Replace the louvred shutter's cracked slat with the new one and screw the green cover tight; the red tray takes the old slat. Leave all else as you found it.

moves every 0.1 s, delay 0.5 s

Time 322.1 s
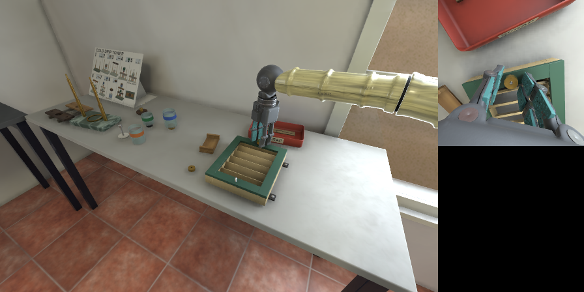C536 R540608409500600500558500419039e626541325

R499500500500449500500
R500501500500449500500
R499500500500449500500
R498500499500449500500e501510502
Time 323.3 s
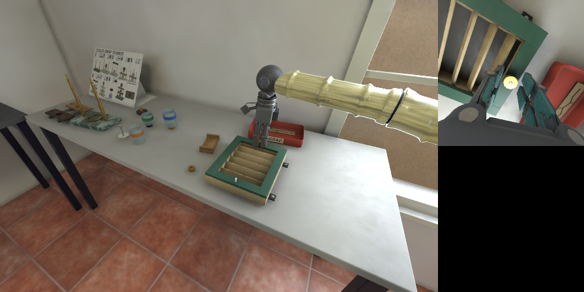C536 R540608409500600500519500598039e628553327

R499500500500449500500
R500500500500448500500
R500499500500448500500
R499500499500450499500e500506501
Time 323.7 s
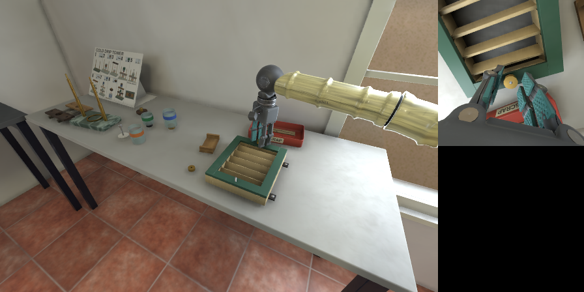C536 R540608409500600500438500578039e628557328

R499501500500458499500
R500501500500468500500
R500499500500482500500
hold
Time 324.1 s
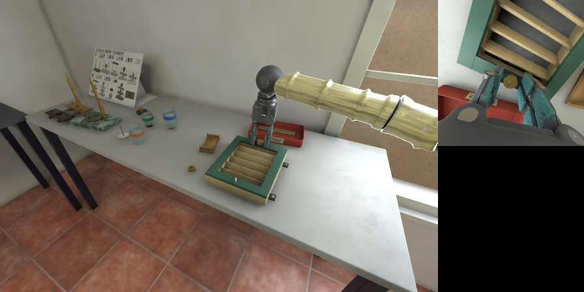C536 R540608409500600500403500522039e628559328

hold
R499500500500500500474
hold
hold
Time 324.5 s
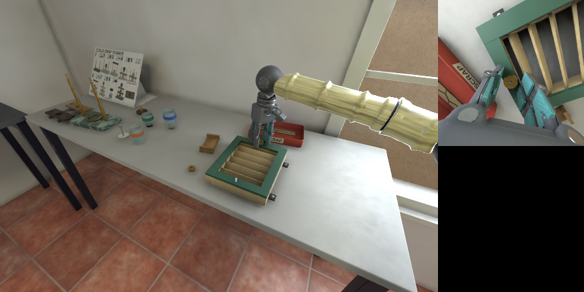C536 R540609409500600500408500460039e629561328

hold
R499499500500501500500
R499499500500511500500
R499499500500523500500e500501500
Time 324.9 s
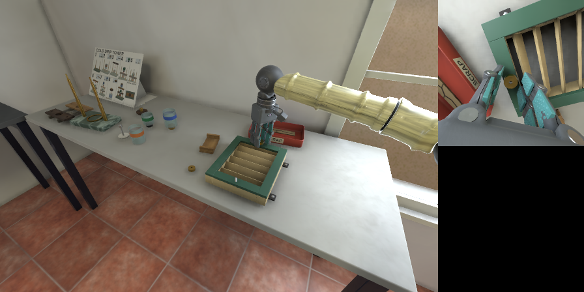C536 R540608409500600500410500456038e628561328

R499499500501536501500
R499499500501547501500
R499499500500552500500
R499499500500552500500e499495500
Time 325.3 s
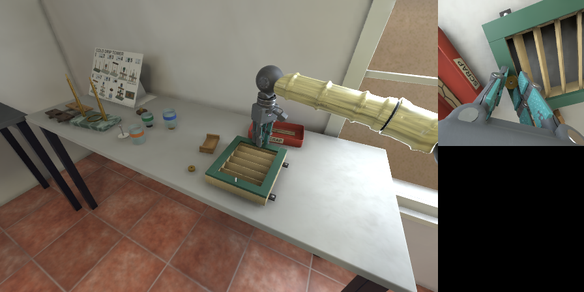C536 R540608409500600499410500456022e628561328

R499499500500552501500
R499499500500552501500
R499499500500552501500
R499499500500553501500e500495499
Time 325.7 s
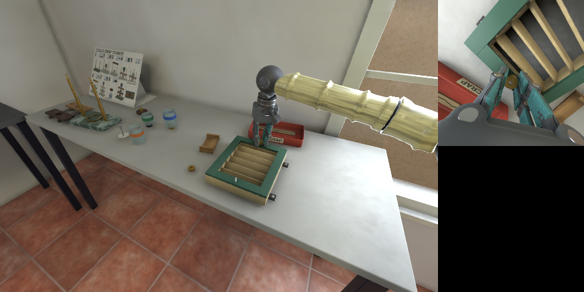C536 R540608409500600500400500505022e629560328

R499499500500553501500
R499499500500552501500
R499499500500552500500
R499499500500552500500e499494499
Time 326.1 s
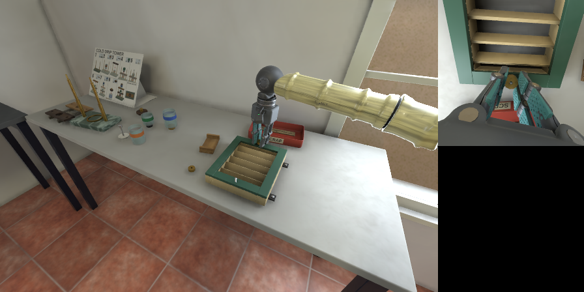C536 R540609409500600500433500574022e628557328

R499499500501552500500
R499499500501552500500
R499499500500552501500
R499499500500552501500e500493498
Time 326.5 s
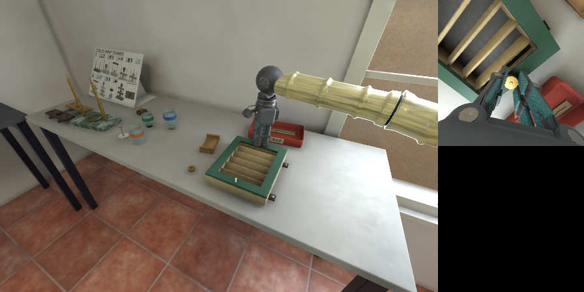C536 R540609409500600499505501600022e628554327

R499499500500553500500
R499499500500553500500
R499499500500552500500e499492498
R499499500500552500500
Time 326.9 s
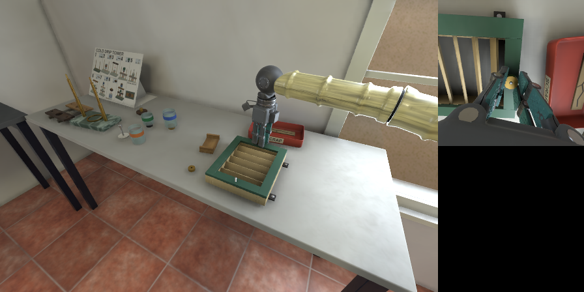C536 R540609409500600500574500567022e627551327

R500499500500552501500
R500499500501552501500
R500499500500552500500e498490498
R499499500500553500500
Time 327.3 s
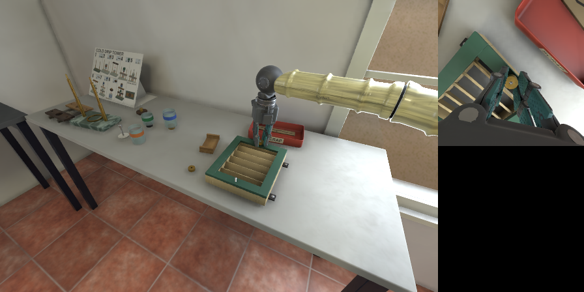C536 R540609409500600499600500494022e627546326

R499499500500553500500
R499499500500546500500
R500499500500537500500e498493498
R500499500500524500500
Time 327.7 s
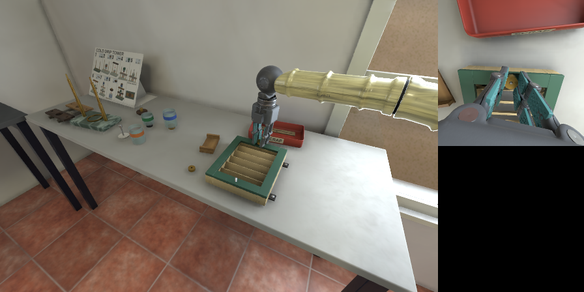C536 R540609409500600500567500426022e626542325

hold
hold
R499499500500503500520
hold
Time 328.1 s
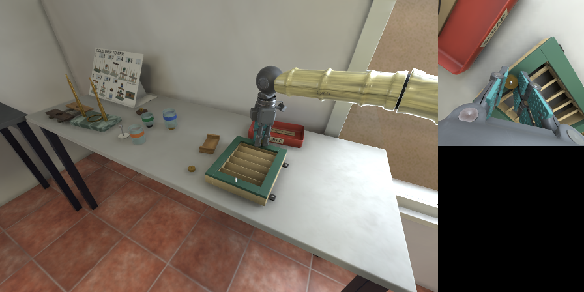C536 R540609409500600500500500400022e624537324

hold
hold
R500500500
R500496500
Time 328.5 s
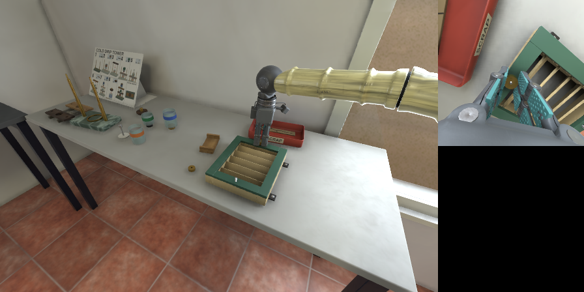C536 R540608409500600500482500402022e624537324

R500491500
R498485499500497500500
R495481498500492500503
R489484495500480500500
